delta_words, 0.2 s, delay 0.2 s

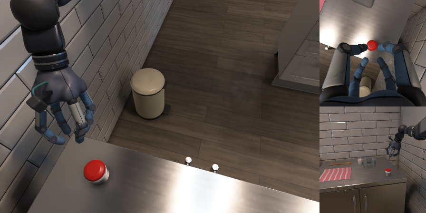R -202 420 212, 4 87 -49, -76 35 55, 39, tips 0 -28 146, 27 0 147, 0 27 147, -28 0 146. Base. Camera 643, -1 83 55, 100 2 0

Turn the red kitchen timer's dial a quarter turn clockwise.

R down 40 open 1t500500500i500500500m500500500r500500500 B500500500
